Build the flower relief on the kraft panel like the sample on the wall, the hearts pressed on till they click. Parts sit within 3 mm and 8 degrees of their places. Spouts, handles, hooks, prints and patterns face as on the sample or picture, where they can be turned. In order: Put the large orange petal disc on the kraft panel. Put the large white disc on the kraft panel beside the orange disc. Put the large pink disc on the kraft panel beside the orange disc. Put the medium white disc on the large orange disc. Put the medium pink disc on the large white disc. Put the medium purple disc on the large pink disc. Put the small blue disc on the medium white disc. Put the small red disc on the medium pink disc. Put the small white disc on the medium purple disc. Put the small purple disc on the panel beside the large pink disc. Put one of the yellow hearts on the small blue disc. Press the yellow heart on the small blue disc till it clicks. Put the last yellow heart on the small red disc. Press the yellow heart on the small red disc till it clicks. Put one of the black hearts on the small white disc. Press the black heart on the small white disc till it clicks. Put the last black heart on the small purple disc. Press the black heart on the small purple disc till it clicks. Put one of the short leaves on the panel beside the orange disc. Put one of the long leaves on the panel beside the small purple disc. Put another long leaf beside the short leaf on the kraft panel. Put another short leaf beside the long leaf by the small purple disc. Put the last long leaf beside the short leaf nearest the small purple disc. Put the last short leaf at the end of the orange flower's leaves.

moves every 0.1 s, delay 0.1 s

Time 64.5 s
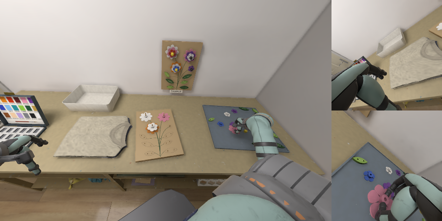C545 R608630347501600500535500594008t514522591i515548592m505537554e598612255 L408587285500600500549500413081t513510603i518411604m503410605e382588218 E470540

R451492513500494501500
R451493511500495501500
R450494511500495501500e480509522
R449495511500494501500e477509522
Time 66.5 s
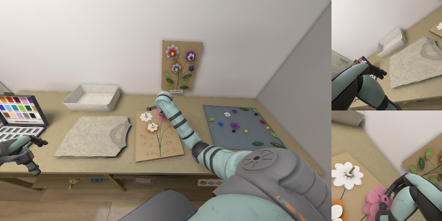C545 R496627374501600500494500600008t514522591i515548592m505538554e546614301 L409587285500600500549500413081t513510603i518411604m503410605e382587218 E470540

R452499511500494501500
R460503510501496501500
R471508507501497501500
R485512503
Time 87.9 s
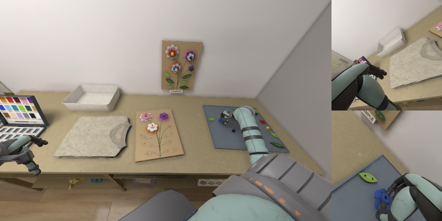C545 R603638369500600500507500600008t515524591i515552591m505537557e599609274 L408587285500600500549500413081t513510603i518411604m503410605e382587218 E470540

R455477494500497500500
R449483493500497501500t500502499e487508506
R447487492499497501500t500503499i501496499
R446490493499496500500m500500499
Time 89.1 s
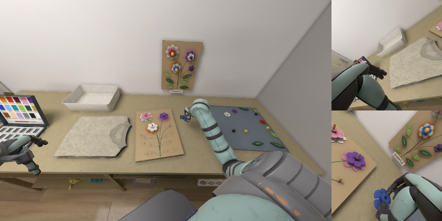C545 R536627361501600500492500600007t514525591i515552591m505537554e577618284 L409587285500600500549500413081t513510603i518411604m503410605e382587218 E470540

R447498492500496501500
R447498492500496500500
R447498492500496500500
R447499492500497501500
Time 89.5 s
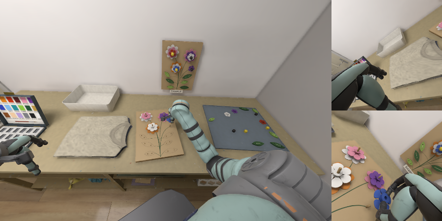C545 R512627358501600500487500599007t514525591i515551591m505537554e561620289 L409587285500600500549500413081t513510603i518411604m503410605e382587218 E470540

R448500493500497501500e468496509
R456503494500497501500e476495509
R467507495500497501500
R483513497
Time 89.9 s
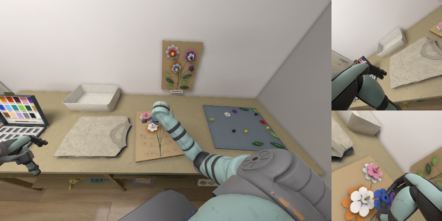C545 R491628356500600500482500598007t514525591i515551591m505537554e548619292 L409587285500600500549500413081t513510603i518411604m503410605e382587218 E470540

R495516498
R501510499i501497499
R502502499500500500500t501502499m500500501
hold
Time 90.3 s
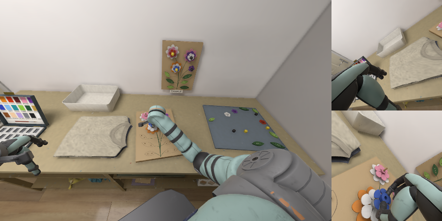C545 R487634356500600500481500598007t514525591i515552592m505537554e547619292 L409587285500600500549500413081t513510603i518411604m503410605e382587218 E470540

R501498500i500498499m500500502
hold
hold
R502501500
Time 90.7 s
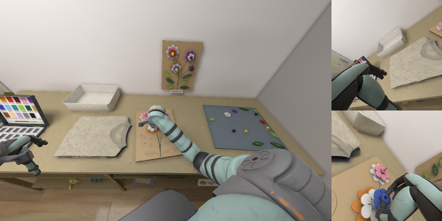C545 R488634356500600500481500598008t515524591i515552592m505537556e547619292 L409587285500600500549500413081t513510603i518411604m503410605e382587218 E470540

R502503501
R502503500
R501503499
hold
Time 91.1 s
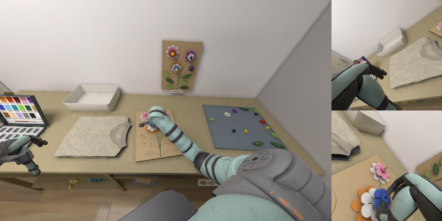C545 R488635356500600500481500598007t515525591i515552592m505537556e548620292 L409587285500600500549500413081t513510603i518411604m503410605e382587218 E470540

hold
hold
R501503500500499501500
R501507500500498501500
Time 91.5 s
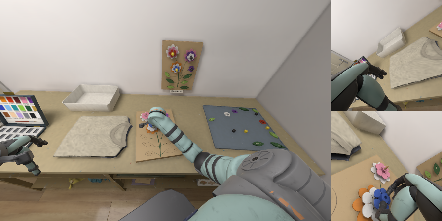C545 R488636356500600500481500598007t515524591i515552592m505537556e548620292 L409587285500600500549500413081t513510603i518411604m503410605e382587218 E470540

R501508499500498500500
R501506499
R501503500
hold
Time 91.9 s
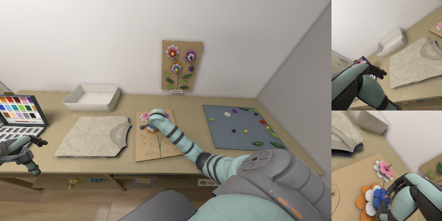C545 R488640356500600500479500598007t515525590i515552591m505537556e550620291 L409587285500600500549500413081t513510603i518411604m503410605e382587218 E470540

Rt500501500i500499500
Rt500499500i500501500
Rt500498500i500502500
Rt500498500i500502500
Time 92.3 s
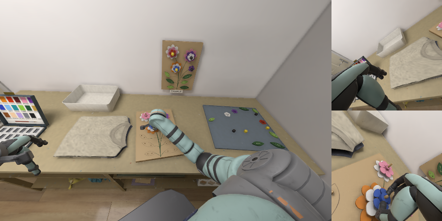C545 R488640356500600500479500598008t515524591i515552592m505537556e550620292 L409587285500600500549500413081t513510603i518411604m503410605e382587218 E470540

Rt500497500i500503500
Rt499496500i499504500
Rt499498500
hold
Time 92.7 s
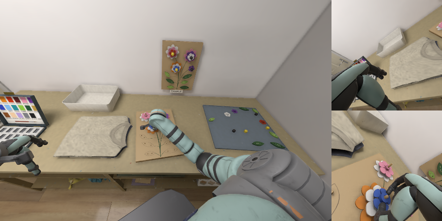C545 R488640356500600500479500598014t515520590i514556591m505537557e550620292 L409587285500600500549500413081t513510603i518411604m503410605e382587218 E470540

Rt500501500
R501497499
R501489499
R501480500t500498500i500503500m500500502
R504472501t500498500m500500504e494496507
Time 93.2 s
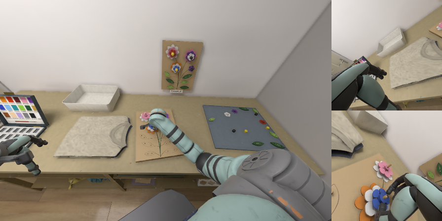C545 R488638356500600500479500598014t514521590i514557591m505537557e550620292 L409587285500600500549500413081t513510603i518411604m503410605e382587218 E470540

R508469503i500502500m500500504
R512479505m500500503
R514491506m500500502
R510497504
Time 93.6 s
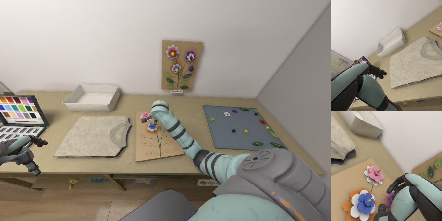C545 R491627358500600500479500598017t514519590i514560592m505537561e548618294 L409587285500600500549500413081t513510603i518411604m503410605e382587218 E470540

R504498501
hold
hold
R501499499
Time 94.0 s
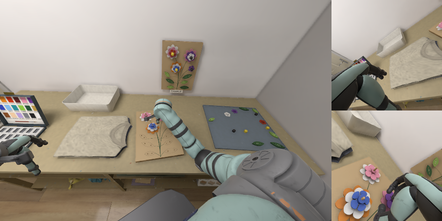C545 R494627359500600500479500598017t514519590i514560592m505537562e549618294 L409587285500600500549500413081t513510603i518411604m503410605e382587218 E470540

B497493495
B492482488
B487471479
B482460472
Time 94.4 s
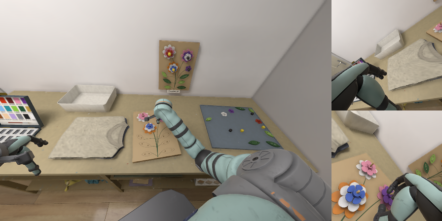C545 R495627359501600500479500598017t514519590i514560592m505537562e550618295 L410588285501600500549499413081t513510603i518411604m503410605e383587217 E470540

B477452466
B475447463
B474445462
B475447463
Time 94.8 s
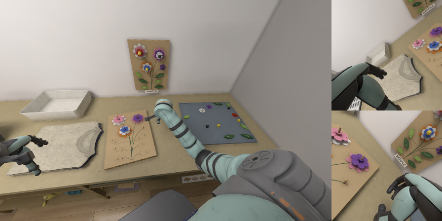C545 R494627358500600500479500598017t514519590i514560592m505537562e545618294 L409587284500600500549500413081t513510603i518411604m503410605e378587216 E470540

B477451465
B480457469
B485467476
B490478484
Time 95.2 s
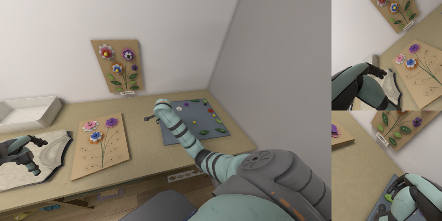C545 R493627359499600500479500598017t514519590i514560592m505537562e545618294 L408587285500600500549500413081t513510603i518411604m503410605e378587216 E470540

B495490492
hold
hold
hold
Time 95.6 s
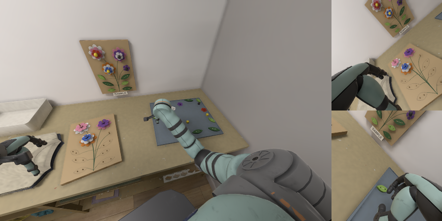C545 R493627359500600500479500598017t514519590i514560592m505537562e548618295 L408587285500600500549500413081t513510603i518411604m503410605e382588218 E470540

hold
hold
hold
hold
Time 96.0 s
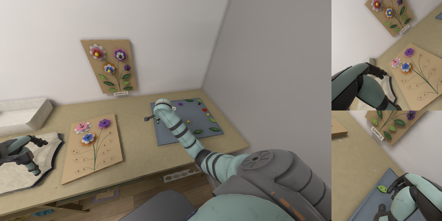C545 R494627359500600500479500598017t514519590i514560592m505537562e549618294 L409587285500600500549500413081t513510603i518411604m503410605e382587218 E470540

hold
hold
R509498503
R519498508
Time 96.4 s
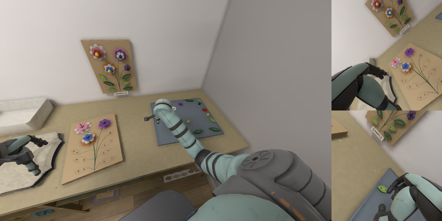C545 R494627359500600500479500598017t514519590i514560592m505537562e550618294 L409587285500600500549500413081t513510603i518411604m503410605e382587218 E470540

R530499514500501500500
R538499518
R543499521500501500500
R544498522
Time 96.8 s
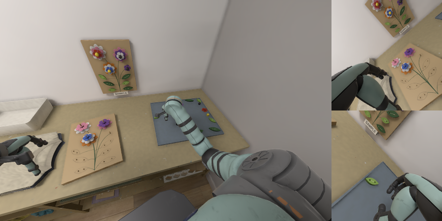C545 R508627366500600500480500598017t514519590i514560592m505537562e557617295 L409587285500600500549500413081t513510603i518411604m503410605e382587218 E470540

R545498522e531490506
R545499522501501500500
R546498522501502500500
R546498521
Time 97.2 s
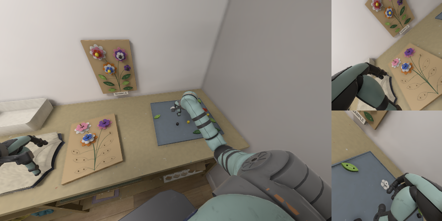C545 R528627376499600500481500598017t514519590i514560592m505537562e570614297 L409587285500600500549500413081t513510603i518411604m503410605e382587218 E470540

R544498521500501500500
R544499521
R545499522500501499500
R545499522
